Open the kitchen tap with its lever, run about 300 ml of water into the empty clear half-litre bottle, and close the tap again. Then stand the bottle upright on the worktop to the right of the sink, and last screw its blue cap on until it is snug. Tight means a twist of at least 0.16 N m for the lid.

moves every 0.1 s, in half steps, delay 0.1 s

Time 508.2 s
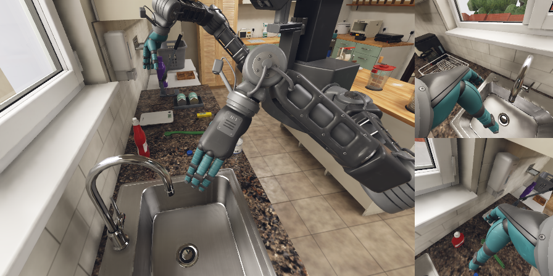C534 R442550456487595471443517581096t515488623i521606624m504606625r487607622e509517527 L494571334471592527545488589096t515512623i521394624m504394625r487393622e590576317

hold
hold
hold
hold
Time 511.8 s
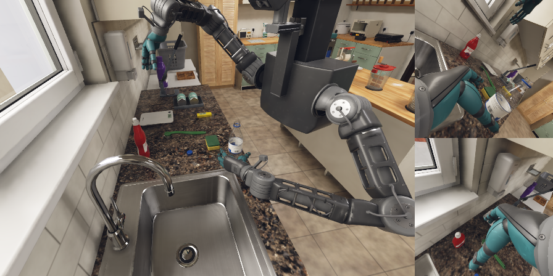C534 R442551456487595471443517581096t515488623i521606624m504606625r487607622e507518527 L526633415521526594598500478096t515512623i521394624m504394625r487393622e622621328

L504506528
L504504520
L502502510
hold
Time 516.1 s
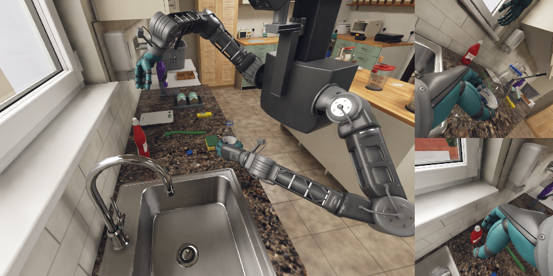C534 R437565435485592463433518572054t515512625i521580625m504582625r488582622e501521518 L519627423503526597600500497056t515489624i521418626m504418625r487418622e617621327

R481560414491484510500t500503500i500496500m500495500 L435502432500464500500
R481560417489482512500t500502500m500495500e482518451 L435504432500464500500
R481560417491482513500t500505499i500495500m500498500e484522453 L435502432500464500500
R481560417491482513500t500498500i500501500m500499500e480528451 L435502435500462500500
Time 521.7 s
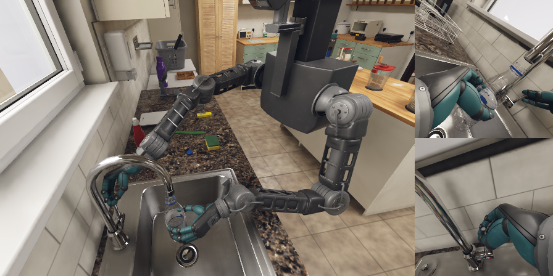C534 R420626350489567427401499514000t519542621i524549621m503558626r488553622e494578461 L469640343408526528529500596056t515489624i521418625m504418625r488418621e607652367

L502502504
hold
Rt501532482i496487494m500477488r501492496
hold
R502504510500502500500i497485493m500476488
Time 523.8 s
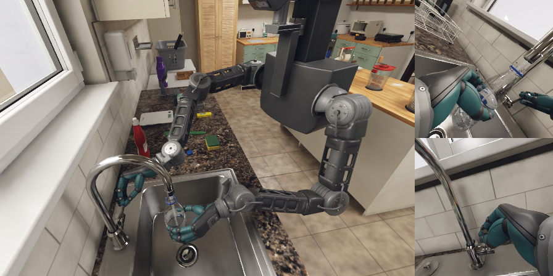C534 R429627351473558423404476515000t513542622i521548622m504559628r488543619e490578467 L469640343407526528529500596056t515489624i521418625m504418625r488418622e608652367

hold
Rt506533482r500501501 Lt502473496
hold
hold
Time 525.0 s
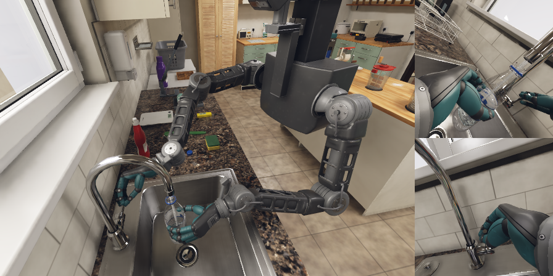C534 R429627351473558423404475515000t514542623i521548622m504559628r488543619e490578467 L469640343407526528529500596056t515489625i521418625m504418625r488418622e607652367

hold
Rt507532482m502470481
hold
hold
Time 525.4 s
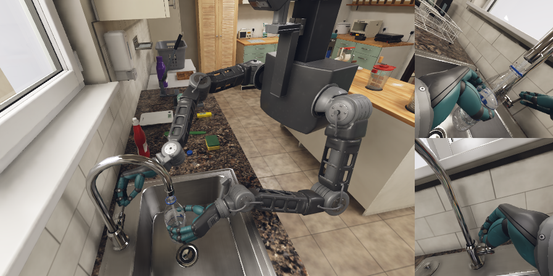C534 R429627351473558423404475515000t514542623i521548622m504559628r488542618e490578467 L469640343407526528529500596056t515489625i521418625m504418625r488418622e607652367

hold
hold
hold
hold
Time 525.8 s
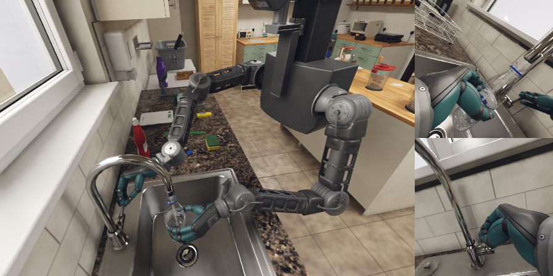C534 R429627351473558423404475515000t514542623i521548622m504559628r488542618e490578467 L469640343407526528529500596056t515489625i521418625m504418625r488418622e607652367

hold
hold
hold
hold
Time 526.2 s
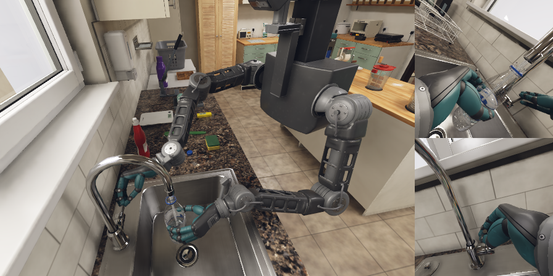C534 R429627351473558423404475515000t514542623i521548622m504559628r488542618e490578467 L469640343407526528529500596056t515489625i520418625m504418625r488418622e607652367

Rt508532482m502469480
hold
hold
hold
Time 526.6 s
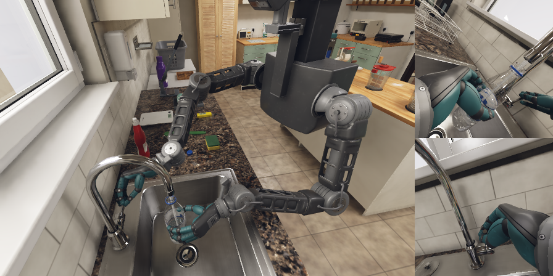C534 R429627351473558423404475515000t514542623i521548622m504559628r488542618e490578467 L469640343407526528529500596056t515489625i520418625m504418625r488418622e607652367

hold
hold
hold
hold
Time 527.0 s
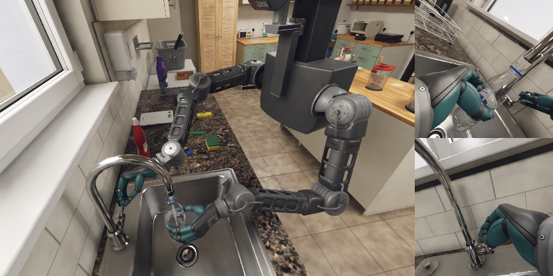C534 R429627351473558423404475515000t514542623i521548622m504559628r488542618e490578467 L469640343407526528529500596056t515489625i520418625m504418625r488418622e607652367

hold
Rt508532483m502469480
hold
hold
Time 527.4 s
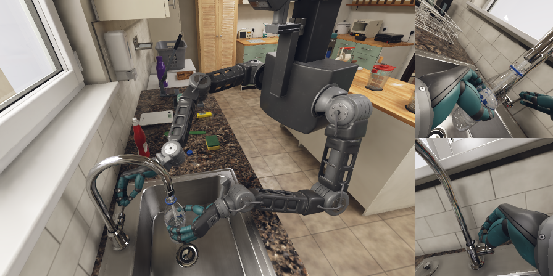C534 R429627351473558423404475515000t514542623i521548622m504559628r488542618e490578467 L469640343407526528529500596056t515489625i520418625m504418625r488418622e607652367

hold
hold
hold
hold
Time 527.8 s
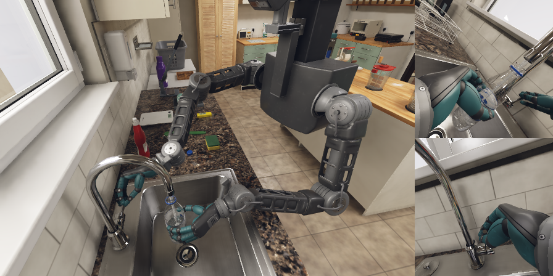C534 R429627351473558423404475515000t514541623i521548622m504558628r488542618e490578467 L469640343407526528529500596056t515489625i520418625m504418625r488418622e607652367

hold
hold
hold
hold
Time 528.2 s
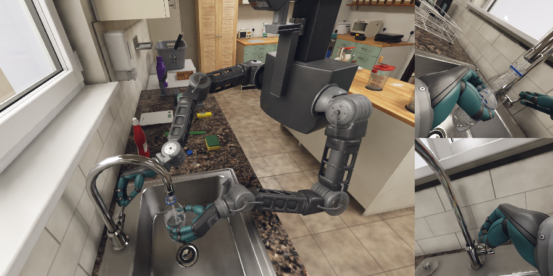C534 R429627351473558423404475515000t514541623i521548622m504558628r488542618e490578467 L469640343407526528529500596056t515489625i520418625m504418625r488418622e607652367

hold
hold
hold
hold
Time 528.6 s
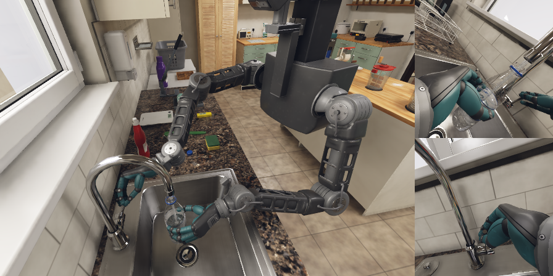C534 R429627351473558423404475515000t514541623i521548622m504558628r488542618e490578467 L469640343407526528529500596056t515489625i520418625m504418625r488418622e607652367

Lt503473495
Rt509533482
hold
hold
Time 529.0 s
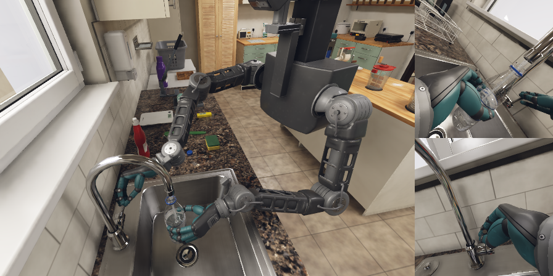C534 R429627351473558423404475515000t514541623i521548622m504558628r488542618e490578467 L469640343407526528529500596056t515489625i520418625m504418625r488418622e607652367

hold
hold
R503510511503500494500
R493508510504500487500
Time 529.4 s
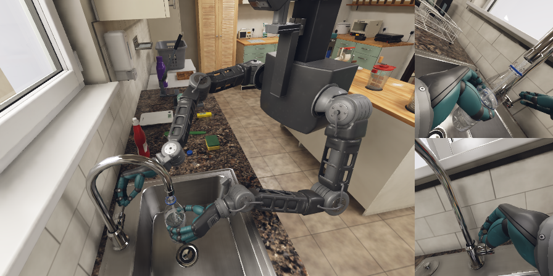C534 R429627351473558423404475515000t514541623i521548622m504558628r488542618e490578467 L469640343407526528529500596056t516489624i520418625m504418625r488418622e607652367

R483502509503502481500
R471498508505502477500 Lt501471495i500517498m500510498
R458496507506502473500
R456496506505502474500t510535481m502472482
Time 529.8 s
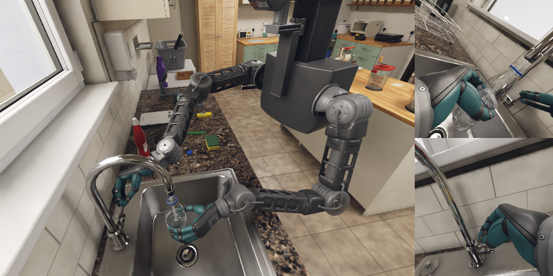C534 R427627351479562425402485515000t514540623i520545621m504556627r488542618e491577466 L470640343408526528529500596056t515489624i520418625m504418625r488418622e608652367

R461500507503500476500
R466502510503500479500e515524481
R472504510504502484500t509536480i499488493r500502502e518530481
R476506511502502491500
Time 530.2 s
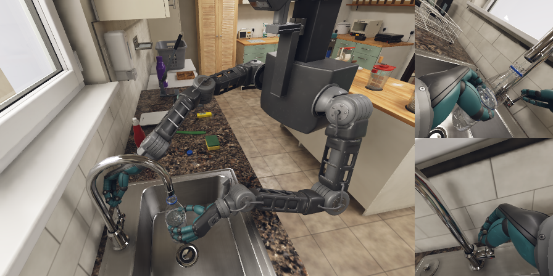C534 R421626350490567426401501514000t516540624i520545621m504553626r489540617e494580460 L470640343408526528529500596056t515489624i521418625m504418625r488418622e607652367

R482506511501500493500r499504503
R486506512
Rt507538479r499506504
hold
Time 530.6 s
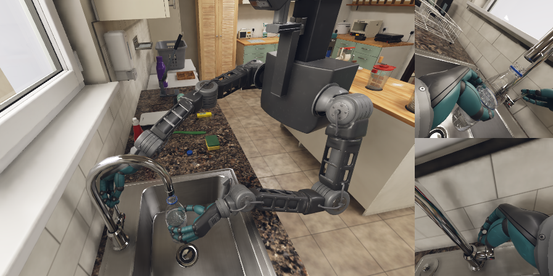C534 R419626349494568427401505514000t516538624i520545621m504552626r489539617e497582456 L470640343408526528529500596056t515489624i521418625m504418625r488418622e608652368

hold
hold
hold
hold
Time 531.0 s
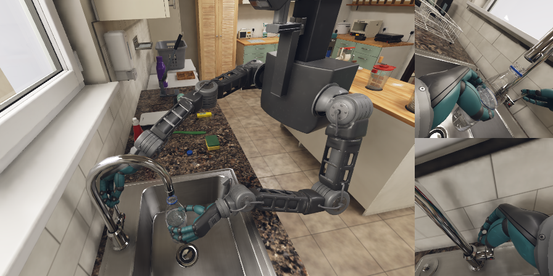C534 R419626350493568427401505514000t516538624i520545621m504552626r490539617e497582457 L470640343408526528529500596056t515489624i521418625m504418625r488418622e608652368

Rt508539478i499487493r498507505
hold
hold
R495504512500502503500t507536481i499488494m501483490
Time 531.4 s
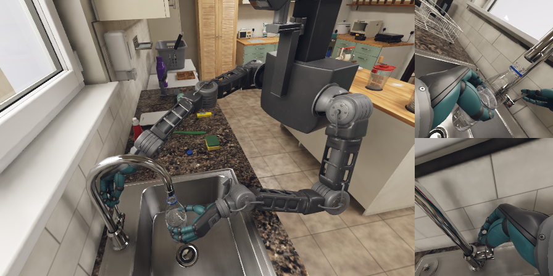C534 R419626350493568427401505514000t516538624i520546621m504552626r489539617e497582457 L470640343408526528529500596056t515489624i521418625m504418625r488418622e608652367

R502504513499502507500t503517493i500495497m501490494r499503502
R502506513t500499500i500501500m500500499r500500499
R501504514t500496500i500503500m499501499r500502500
R499496521t499495500i500504500m499503499r500503499e480502531
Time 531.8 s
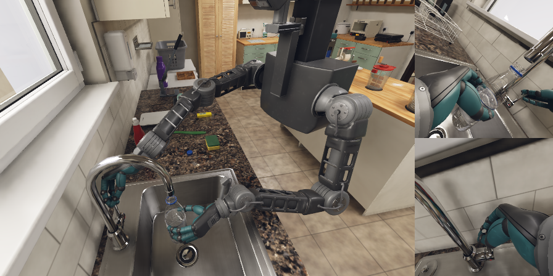C534 R419626350490567427401502515000t517538624i521546621m505554626r489540618e495581460 L469640343407526528529500596056t515489624i521418625m504418625r488418622e607652367

R501484528500500500500t499489500i500515502m500510498r498522504
R504474539501500501500t498483499i500523501m500518498r498528504
R510468548504500498500t498493499i499517502m500508500r499515503
R524476563511500497500t499489500i500517502m500513501r500515501 L497498506
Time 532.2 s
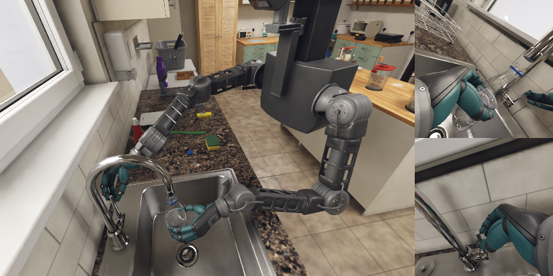C534 R420623356490568427401501515023t516526624i521562624m504564625r487558621e489579468 L469640344408526528529500596056t515489624i521418625m504418625r488418622e608652367

R539484576520500496500t500490500i500512501m500513500r500516500 L499500513
R549500589528502496500i500508500m500513500r500516500 L498500523
R553510590532502494500t500495500i500504500r500511500 L496500528
R556516587534502493500 L494496536
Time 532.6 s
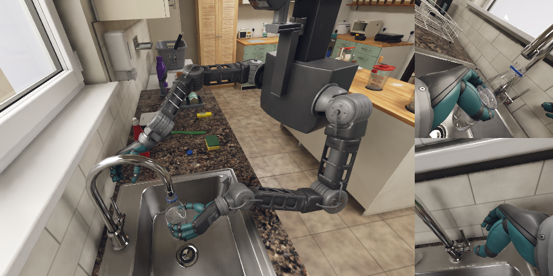C534 R427620372490577437401501517053t515513624i521581625m504580625r487578622e482571485 L469641346408526528529500596056t515489624i521418625m504418625r488418622e607653370

R556516587534502493500 L495494544500504500500
R556518587534502493500 L498490550500510500500
R556518587532502494500 L502484551500516500500
R556520587529502495500 L506476546500522500500e514486456
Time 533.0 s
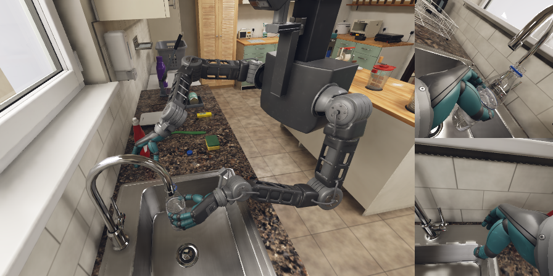C534 R439624393492590457402500519056t515511624i521582626m504582625r487582622e480565497 L468640356409526531532500595056t514489624i521418625m504418625r488418622e607654374

R556520587528502493500 L509472544500526500500e516478436
R556522587525502493500 L510470542499528501500e513474430
R556522587522502493500 L510468542499530501500
R555522588521502495500 L509470541500528500500
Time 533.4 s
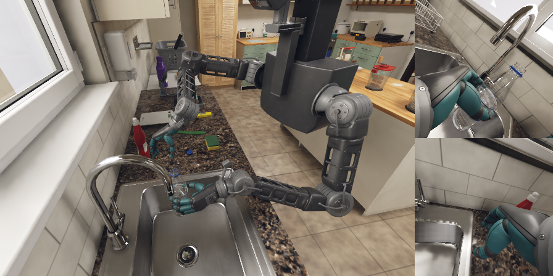C534 R452628412495597476402500521056t515511624i521582626m504582625r487582622e480561508 L470634367416526547549500587056t514489624i521418625m504418625r488418622e609650363

R555522588518502495500e506488549 L507470537500526500500
R555524588518502495500 L505478529500522500500
R555526588518502495500 L505482524500516500500
R550540581517502494500 L505486518500512500500
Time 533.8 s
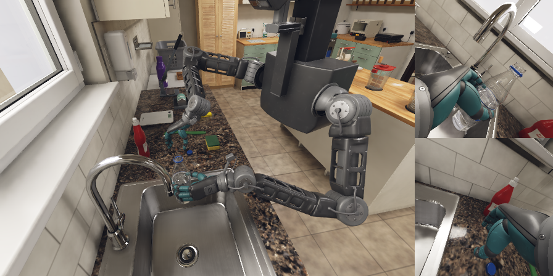C534 R464633432497599489402500522056t515511624i521582626m504582625r487582622e482559519 L473629375426526562564500577056t514489624i521418625m504418625r488418622e610644350

R544550570514502497500 L503490511500508500500
R530556547510502498500 L502494504
R515554525506500497500 L500498500500502500500
R505546510
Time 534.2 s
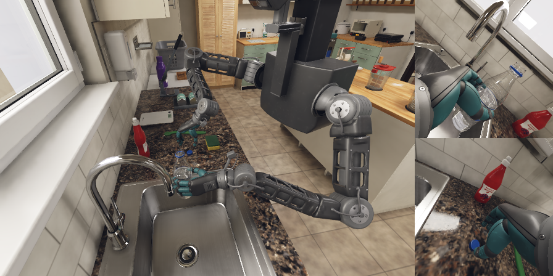C534 R473643448499600499403500523056t515511624i521582626m504582625r487582622e482562526 L474627378430526566569500573056t514489624i521418625m504418625r488418622e609641347

R501534501
R500518500
R500506500501502501500
hold
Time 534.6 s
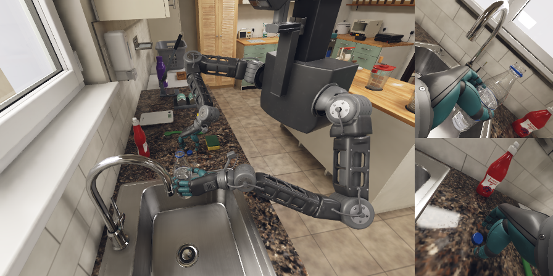C534 R474651449500600500403501523056t515511624i521582626m504582625r487582622e482566525 L474627378430526567569500572056t514489624i521418625m504418625r488418622e609641346

R499500499500500500500
hold
hold
hold
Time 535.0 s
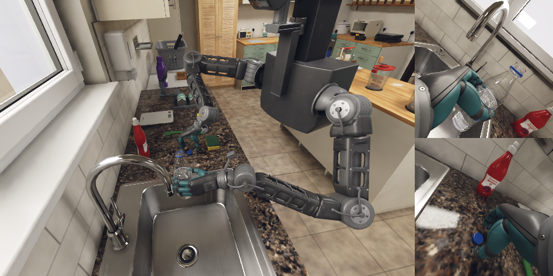C534 R474651449500600500403500524056t515511624i521582626m504582625r487582622e482566525 L474627378430526567569500572056t514489624i521418625m504418625r488418622e609641346

L499496499
L498494496
hold
hold
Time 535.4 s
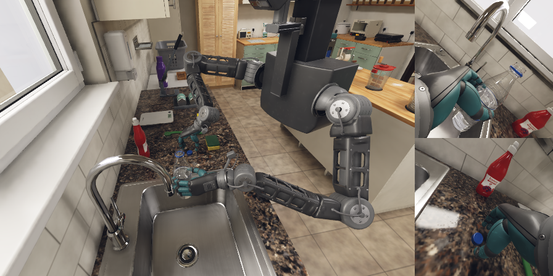C534 R474651449500600500403500524056t515511624i521582626m504582625r487582622e482566525 L473627378430526567569500572056t514489624i521418625m504418625r488418622e609641346

hold
Rt500504500i500497500m500496500r500496500
R499502499t500505500i500498500m500499500
R497508500t500503500i500498500m500498500r500498500
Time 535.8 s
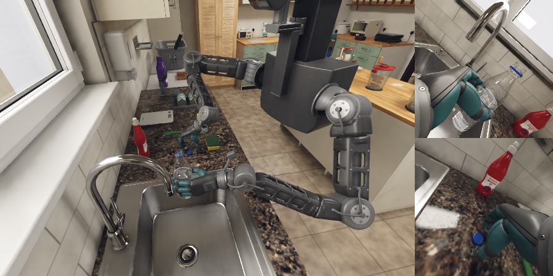C534 R474651449500600500403500524055t515512624i521582626m504582625r487582622e482566525 L473627378430526567569500572056t514489624i521418625m504418625r488418622e609640346

R497510500t500506500i500497500m500498500r500499500
R497510500t500500501i500498500
R499510499t500499500
R499510499t500498500
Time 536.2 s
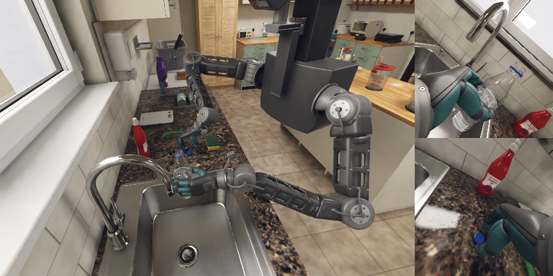C534 R474652449500600500403500524046t515517624i521578626m504579625r487579622e481567524 L473627378430526567569500572056t514489624i521418625m504418625r488418622e609640346

R499510499
R500510500
R500510500
R500510500
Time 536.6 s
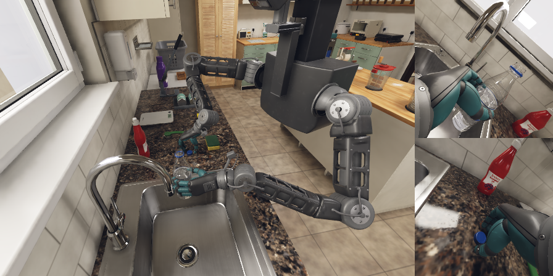C534 R473655449500600500403500524048t515516624i521578626m504578625r487579622e481568524 L473626378430526567569500572056t514489624i521418625m504418625r488418622e609640346

R500512500
R500512500
R500500500
hold
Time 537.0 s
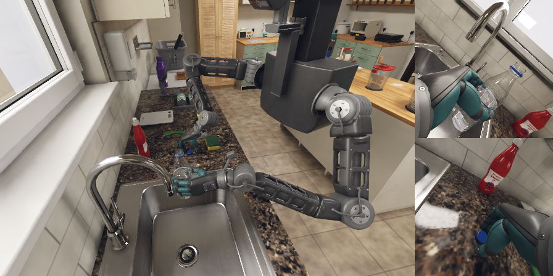C534 R473656449500600500403500524048t515515624i521578625m504578625r487579622e481569523 L473626378430526567569500572056t514489624i521418625m504418625r488418622e609640346

hold
hold
hold
hold
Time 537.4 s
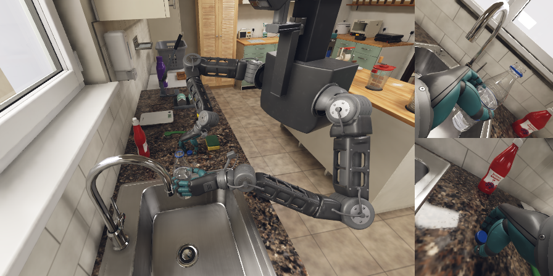C534 R473656449500600500403500524048t515515624i521578625m504578625r487579622e481569523 L473627378430526567569500572056t514489624i521418625m504418625r488418622e609640346

hold
R500502500t500505500i500495500m500495500r500495500
hold
Rt500505500i500495500m500495500r500495500
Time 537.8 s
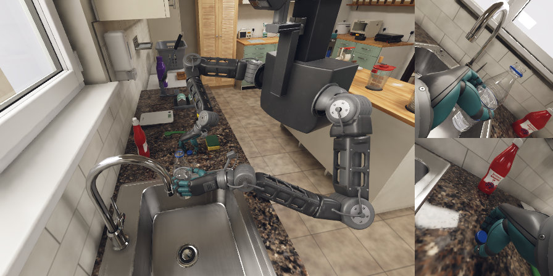C534 R473656449500600500403500524047t515516624i521578626m504577625r487578622e481569523 L473626378430526567569500572056t514489624i521418625m504418625r488418622e609640346

Rt500505500i500494500m500495500r500495500
Ri500494500m500495500r500495500
Rt500505500i500494500m500495500r500495500
Rt500505500i500494500m500495500r500495500
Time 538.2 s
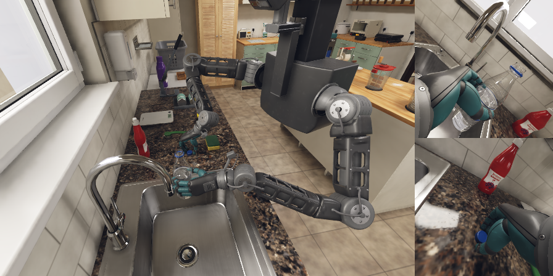C534 R473656449500600500403500524035t515521625i521571626m504570625r487571622e481569523 L473626378430526567569500572056t514489624i521418625m504418625r488418622e609640346

Rt500505500i500494500m500495500r500495500 Lt503471495
Rt500506500i500493500m500495500r500495500
Rt500501500i500497500m500497500r500494500
Rt501509498i500494498m500498499r500495500
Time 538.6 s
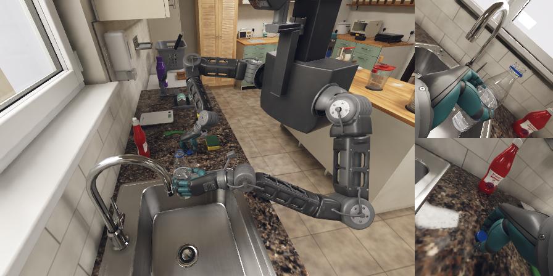C534 R473656449500600500403500524027t515524625i521567626m504565626r487565622e481569523 L473626378430526567569500572056t515489624i521418625m504418625r488418622e609640346

Rt501518495i500490496m500497498
Rt502524492i500487495m500495497
Rt502523493
R500502500i499486496m500493498r500499500
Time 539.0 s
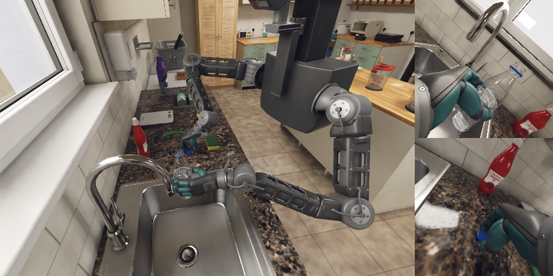C534 R473656449500600500403500524024t515526624i521566625m504564625r487560622e481569523 L473627378430526567569500572056t515489624i521418625m504418625r488418622e609640346

Ri499485496
hold
L501498501
R500496500500498500500 L503498511500502500500
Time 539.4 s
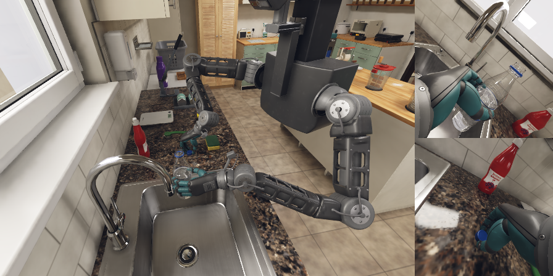C534 R473656449500600500403500524023t515526624i522566626m503564625r487559622e481569523 L473626378430526567569500572056t515489624i521418625m504418625r488418622e609640346

R500488500 L505500521500506500500
R499478499500496500500 L508500532500508500500
R499470499500494500500 L512498543500510500500
R500460500500490500500 L515498563500514500500
